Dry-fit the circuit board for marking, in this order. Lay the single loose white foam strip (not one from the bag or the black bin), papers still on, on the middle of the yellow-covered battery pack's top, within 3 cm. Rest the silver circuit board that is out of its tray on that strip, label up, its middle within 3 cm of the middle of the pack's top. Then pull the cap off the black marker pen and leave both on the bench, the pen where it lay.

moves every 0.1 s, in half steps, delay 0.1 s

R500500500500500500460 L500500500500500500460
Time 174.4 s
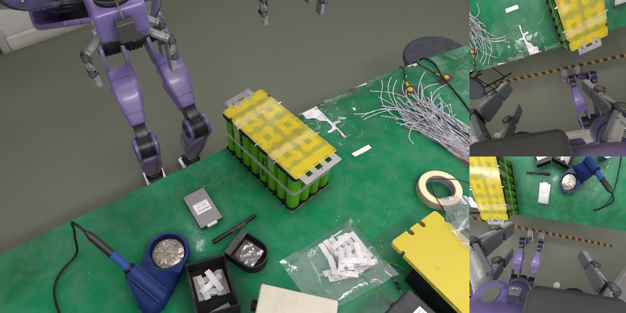C552 R441637411500600500410500456128e360598423 L523656482500600500410500456128e547619559

R503508498500500500460 L507506493500494500460
R508522494500500500460 L521514481500484500460
R514540488500498500460 L536524468500476500500
R517554483500498500465 L546532458500468500500
R521560481 L551534455499464498460
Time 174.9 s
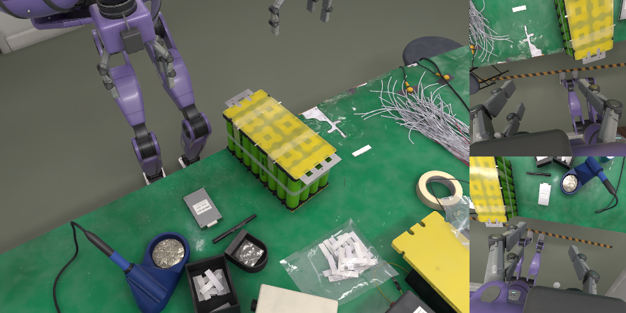C552 R443645409500600500411500455088e362601421 L530661476500600500419500441101e548619555

R521564481e514518488 L552534456499464498460
R522564482500498500500 L551534455499464498460
R524564481 L553534454499464498460
R522566480 L552534452499464498460
R521566481500498500500 L550534453499462498460
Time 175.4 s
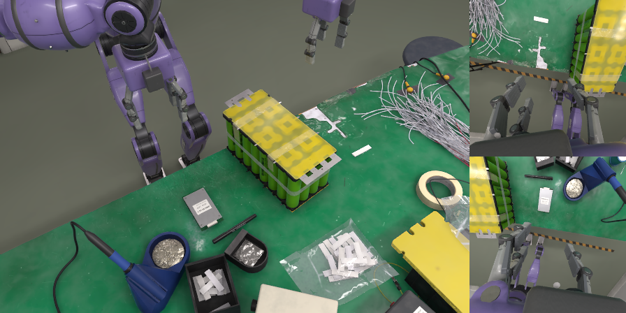C552 R449663403500600500411500454079e367608417 L544671463500600501444500417068e550621546

R519564482 L550536456499462498460
R519566482499498498500e518522490 L549538459499464498478e502504464
R520566484 L546542458499464498500e500506466
R520566484499498498500 L543542460499464498500e500506461
R519568485 L541548464499464498500
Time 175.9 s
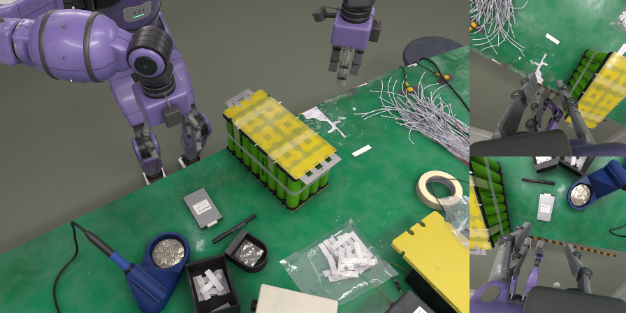C552 R455681399500600500412500453079e372615414 L557682452500600501476501403026e550623535

R517568483500498500500 L538550467499462498500
R517568486 L533554470499462498500
R517568486 L531558471499464498500
R515568487499498498500 L528562473499464498500
R513568486e520528494 L526564477497464499500
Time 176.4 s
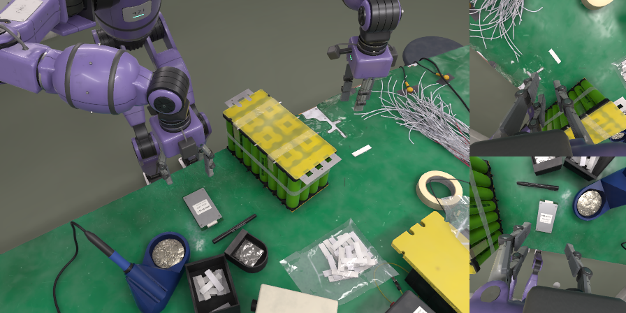C552 R460700394500600500413500451079e378625411 L567697443500600501512501401026e550628525

R512564489500498500500 L524566478497464499500
R513556491 L522568482499464498500
R510550490 L517566483499466498500e498524472
R507542493 L514558485500470500500e496520473
R505530497 L510544490500478500500e496516481
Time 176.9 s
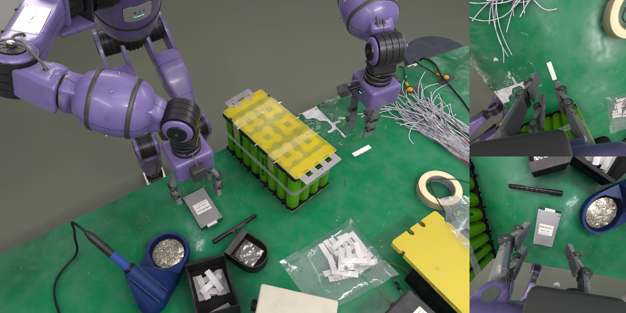C552 R463716392500600500413500451079e383632410 L572716438499600501545501411026e549635517

R505520497499498498500 L508530494499486498500
R502512499 L505516497499492498500
R500504500
hold
hold
R500504500 L500504500
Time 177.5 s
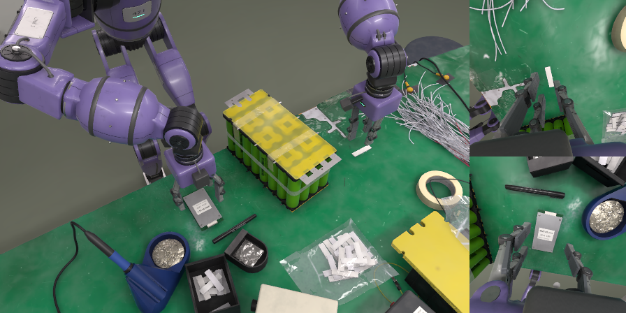C552 R463718391500600500413500450079e384634409 L573719437500600500550500413026e549637515

R504524502 L501522494
R509544503 L505542489500498500500
R508548502 L504550492
R503544501 L501544497
R498532501 L500530500
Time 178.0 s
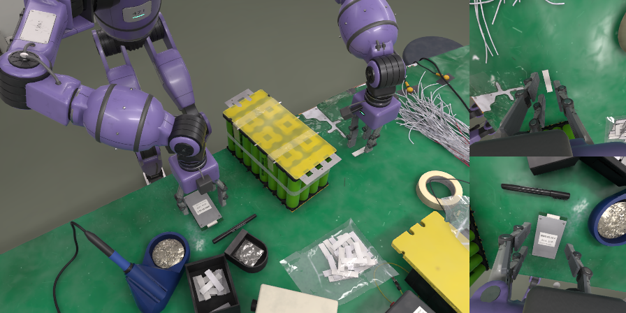C552 R465727392500600500413500450079e387639409 L574728436500600501551501414026e549642512

R498520501 L500520500
R500510500 L500510500
L500506500
hold
hold
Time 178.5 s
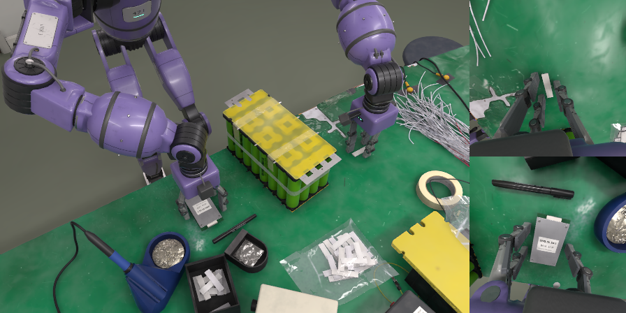C552 R464731392500600500413500450079e387641409 L574731436500600500551500414026e549643512

R501500497500500500479 L500506500500500500490
L500506500500500500490
R500500500 L500506500500500500490
hold
hold
L500504500500500500495
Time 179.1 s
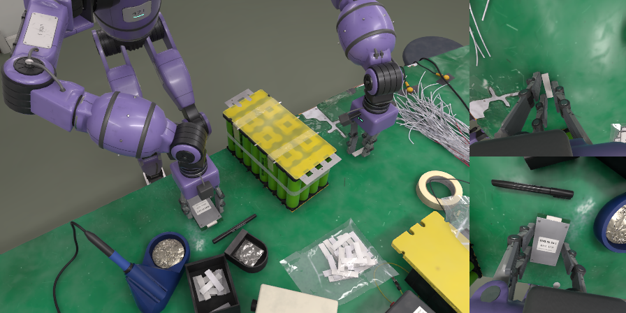C552 R464731392500600500413500450062e387641409 L574732436500600500551500414016e549643512

L500504500
R502500499500500500495
hold
hold
hold
hold
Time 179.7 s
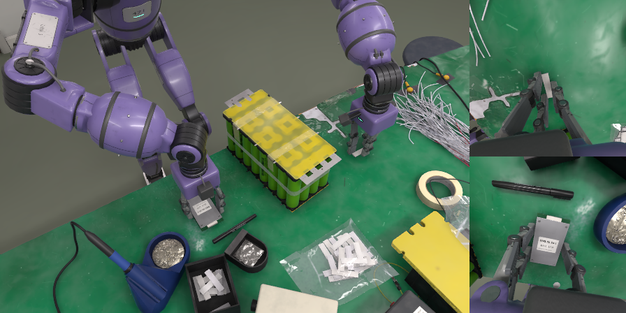C552 R465731392500600500413500450062e387641409 L574732436500600500551500414014e549643512

hold
R500482500 L500486500
R500462500e494474502 L500466500
R500452500e497468502 L500452500
R498454501 L498452501
R500464500 L501464502
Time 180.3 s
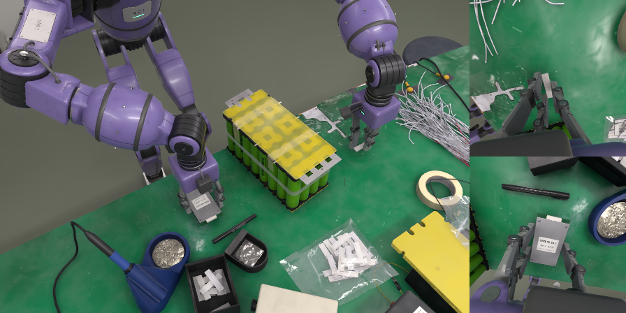C552 R464722392500600500413500450062e386636409 L574723436500600500551500414014e549640514

R500474500 L502474499
R500488500
L500496500
hold
hold
hold
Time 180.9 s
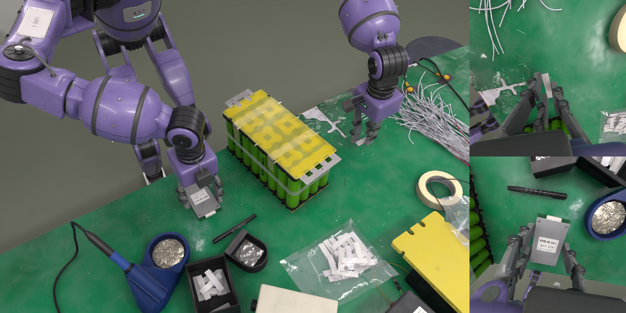C552 R465719392500600500413500450062e385634409 L574719436500600500551500414014e549638514

R505478504500498500500 L483478497e499480503
R510454508500494500500 L465452495500498500500
R514430510500492500500 L450428491500496500500
R518418512500490500500 L443416491500494500500
R521412512500490500500 L439412489500494500500
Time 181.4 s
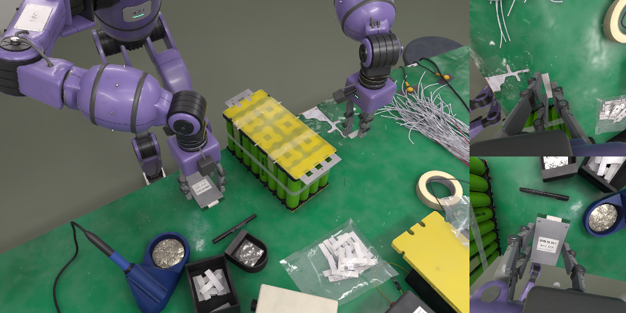C552 R468705394500600500417500445062e386628410 L564705434500600500553499415014e549631516

R519414514501490502500 L436414488501494502500
R515426511501492502500e514462510 L427422485501494502500e488462494
R514440510500492500500 L415434483501494502500
R509458506 L405454483501494502500
R507472503500496500500 L398474483501494502500
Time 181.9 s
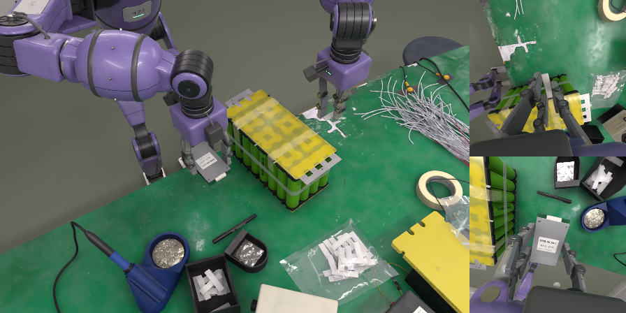C552 R472686397500600500421500439062e389619413 L542686430500600500558500419014e546622515

R503488501 L394490481
L394498481500496500500
R500500500 L403510482500494500500e483492461
L417520485e484494467
L451536493501498502500
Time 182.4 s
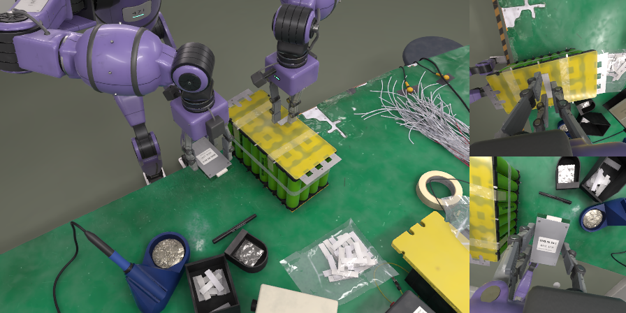C552 R472685397500600500422500438062e390619413 L515687425501600500562499421014e542620505

L484544499
L500538500
R501498502 L502524499
L500512500
hold
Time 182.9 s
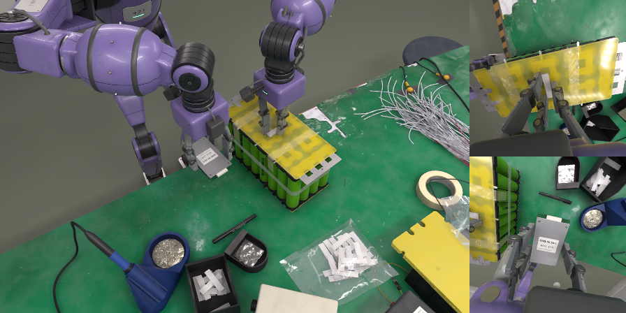C552 R472685397500600500422500438062e389619413 L513695425500600500562500421014e542624503

hold
L500502500500500500520
hold
hold
hold
hold
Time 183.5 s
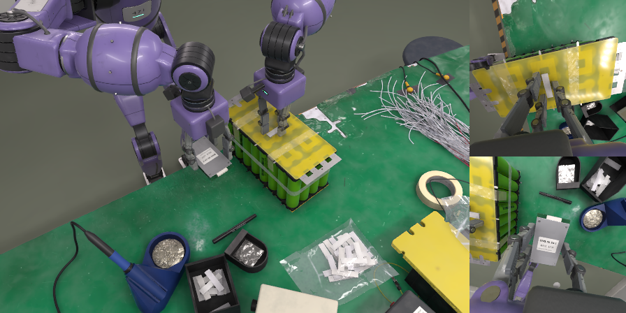C552 R472685397500600500422500438062e389619413 L513694425500600500562500422034e542624504

hold
L501502502
L502480503
L511456505
L537444511
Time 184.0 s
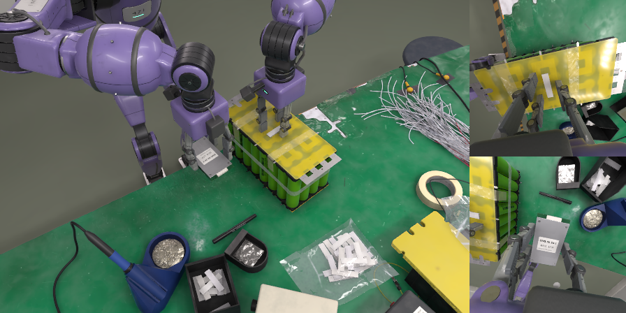C552 R472685397500600500422500438062e389619413 L514690425500600500562500421034e542622505

L566450522
L585464528e515488550
R504500502 L594476530e514492549
R518500512 L595480532e512496542
R536500524 L595480532
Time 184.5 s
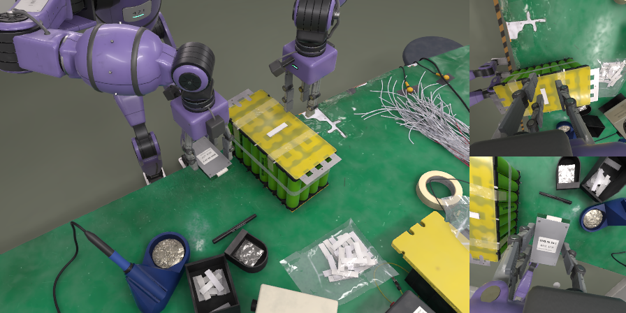C552 R473685397500600500422500438062e391619413 L534681432500600500562500421034e546620517

R554500536 L595480532
R564500543 L594482530
R558500542 L581484526
R547500533e542494515 L566486522
R533500523 L547490516
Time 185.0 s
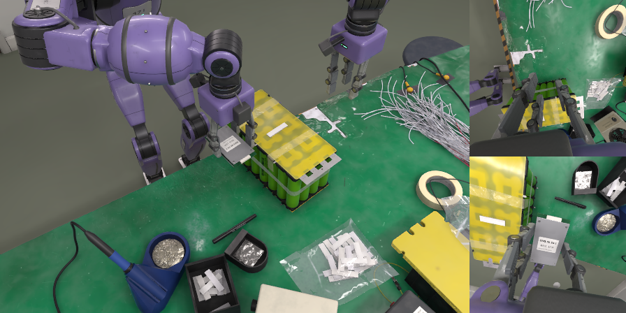C552 R487685407499600500422500438062e405619417 L558676440499600500562500421034e548621524

R523500516 L531494510
R512500506 L515498504
L506498501
hold
hold
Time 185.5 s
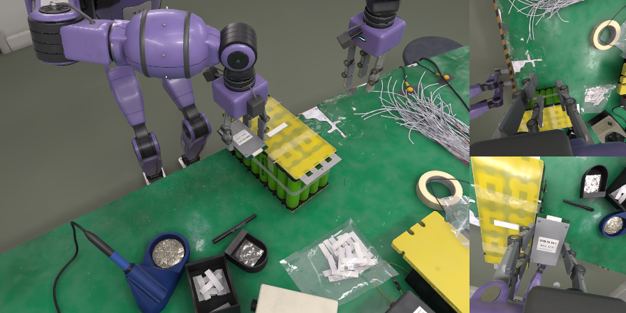C552 R492685410500600500422500438062e408619418 L564674442500600500562500421034e548621524

R521500517
R547502533
R569504547
R579508555
R573514552
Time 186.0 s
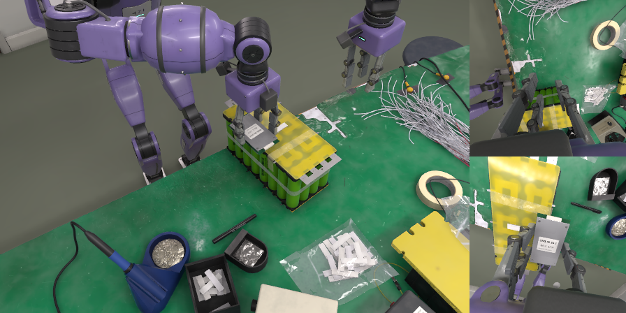C552 R503685418499600500422500438062e421621423 L564674442500600500562500421034e548621524

R557518541
R532526522
R511530505e509512503
R499526498e499504498
R498518501e499502498
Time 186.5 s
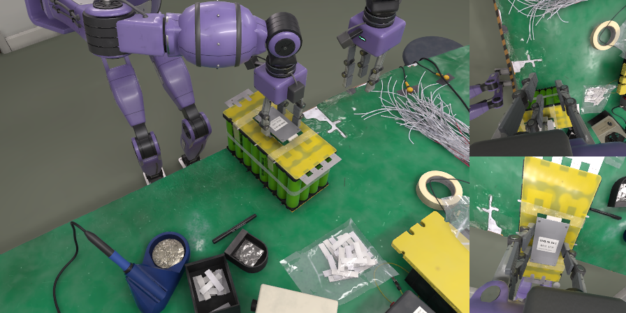C552 R513692425500600500422500438062e429624428 L564674442500600500562500421034e548621524

Re499504498
R500502500 Le498494501
hold
hold
L500502500
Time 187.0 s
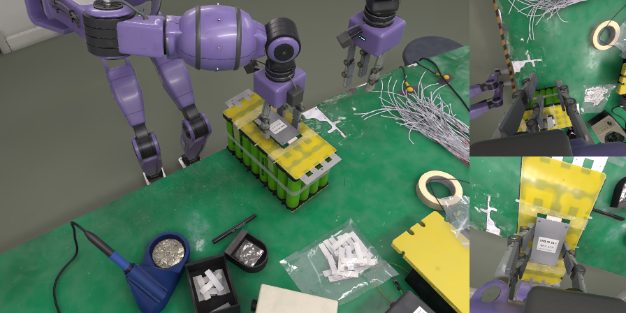C552 R513693425500600500422500438062e429624427 L564674442500600500562500421034e548620524

hold
R500502500500500500512 L500500500500500500490
hold
hold
hold
hold
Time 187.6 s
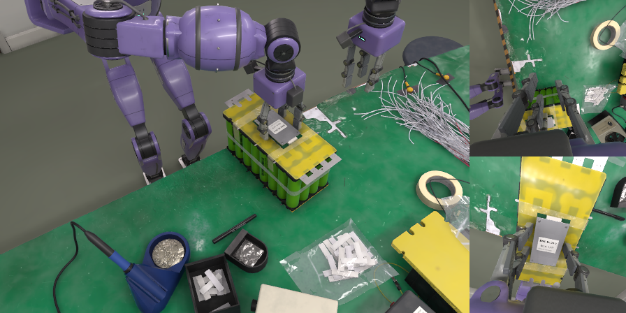C552 R513694425500600500422500438074e429624427 L564674442500600500562500421023e548620524

hold
R499486498
R498464497
R483448493499506496500 L489502491
R459446482499516491500 L466506472
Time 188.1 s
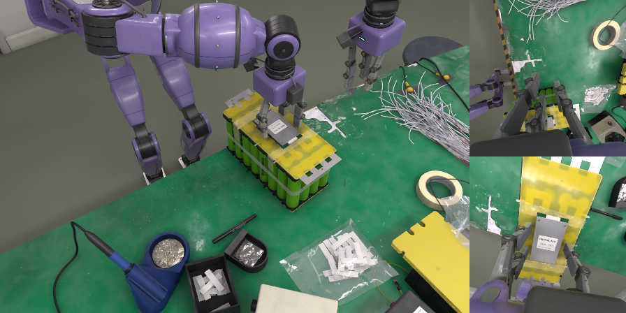C552 R513689425500600500421500438074e426621427 L564674442500600500562500422024e548620524

R435454470499522488500 L441508453
R419468461500526486500 L423510439500502500500
R413476458499530484500 L417514433e481496440
R413478458499530484500 L416514432500502500500
R412476461499530484500e384482480 L414512433
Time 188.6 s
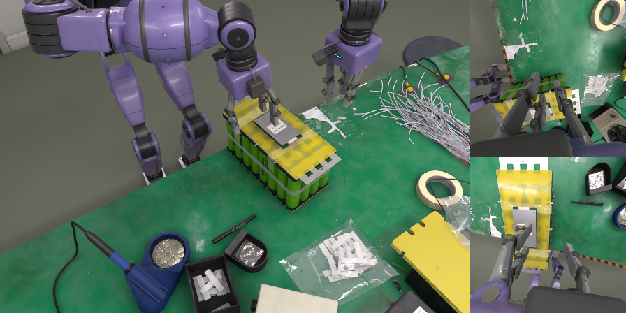C552 R493679416514599496410511459074e397614416 L546677427500600500561500421024e544620509

R412478461499530484500e381482490 L414512433
R413478458499530484500e386490497 L416512432500502500500
R413478458499528484500e389494504 L416512432
R413478458499528484500 L416514432498502501500
R413476458498530487500 L414514433
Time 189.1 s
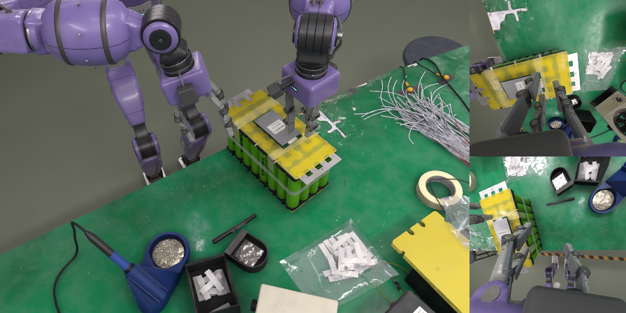C552 R468672404528595488405526485074e364611416 L522681408500600501560501420024e533621489

R414476460498530487500 L417518433
R415478459499530484500 L417524433499502498500e439512430
R421480463499526484500 L425542440e442518438
R430482469499522488500 L436562450498502501500e452530448
R447488476499518491500 L454586461498502501500e464542462
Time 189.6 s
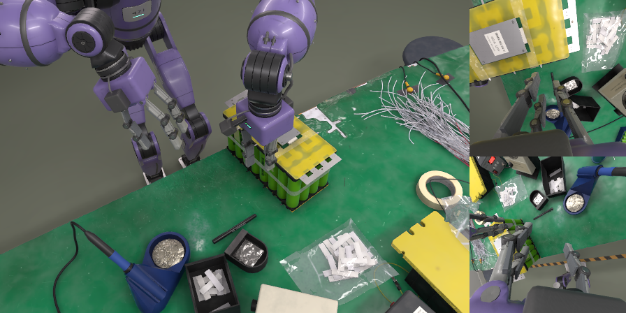C552 R445666393537590477409540510074e338613424 L500689391500600501559501419024e517627471

R466492482498514494500 L471600472
R480496489 L479600480497502499500
R494498495500502500500 L483588485
L488568489
R501500502 L493548493500502500500
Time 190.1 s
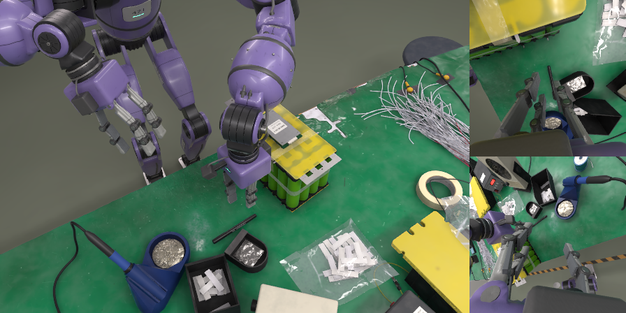C552 R438664390539588474412544517074e333614426 L492715384500600500558500418024e511640465

L495528496
hold
L500502500
hold
hold
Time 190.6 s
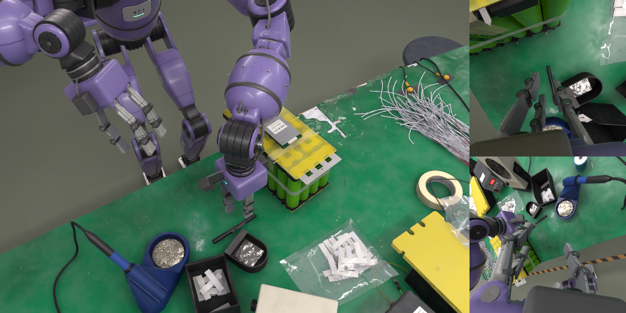C552 R438664390539588474412544517074e333614426 L491719383500600500557500418024e510643464

hold
L507522495
L513542494
L509550496e492520496
L505542497e493514497
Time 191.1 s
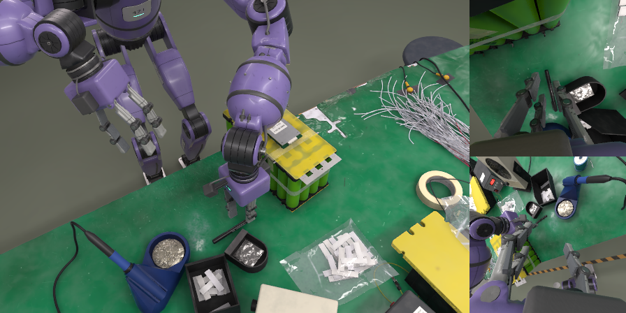C552 R439664390539588474412544517074e333614426 L493726382500600500557500418024e509646463

L500530500e496516498
L500520500
L500512500
hold
hold
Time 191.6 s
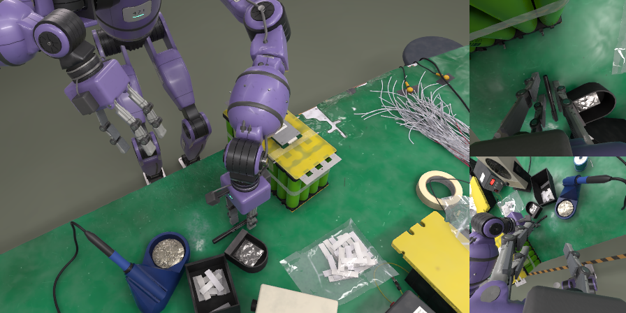C552 R438664390539588474412544517074e333615426 L493731382500600500557500418024e508649462

L500500500500500500476
hold
hold
hold
hold
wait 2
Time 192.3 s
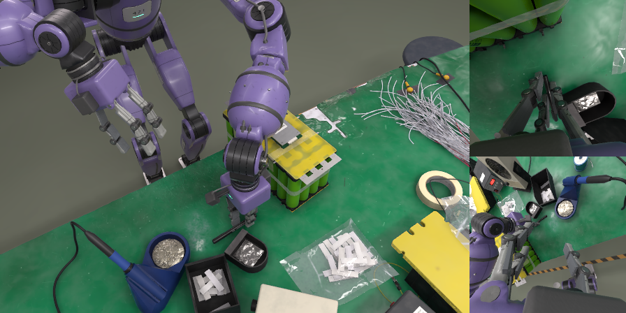C552 R438664390539588474412544517074e333615426 L493731382500600500557500418009e508649462

hold
R509500503499508496460 L500476500
R522500507499516491500 L500448500
R534500513498524487500 L499424506501500502500
R537502515497530482500e520490494 L496412515505500504500
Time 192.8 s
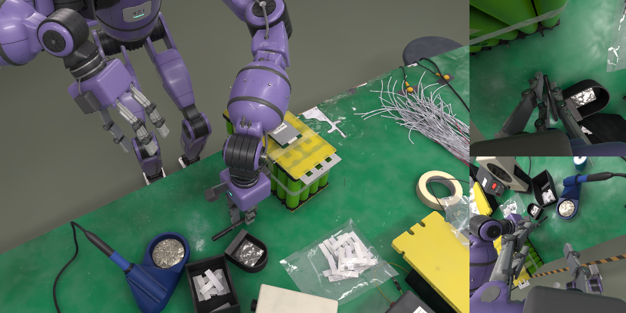C552 R442664391540586470416548524074e335614425 L493724382500600500557500418009e510644464

R540504516497530482500 L494406523509500506500
R540502516497530482500 L490408531513500508500
R539502514497532482500 L491412536514500510500e506452508
R540502516497530482500 L489410537514500510500
R540502516497530482500 L489410537514500510500
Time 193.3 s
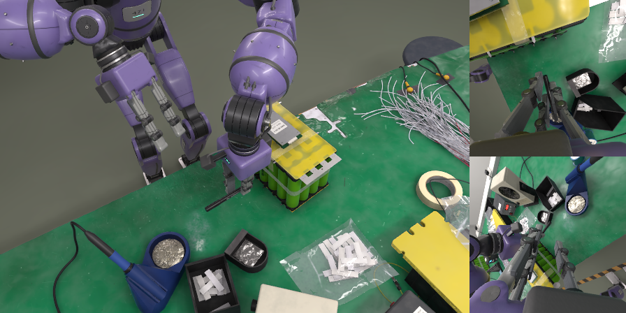C552 R453665395543578455435561545034e343612422 L491699390493599509557511418009e513631467

R539502514497530482500 L489414537514500510500
R535506508497530482500 L491426533513498508500
R532512500497526485500e550500485 L491438526512500506500
R533526487499516491500e546504485 L493456517509500506500
R533536474 L496472512507500503500
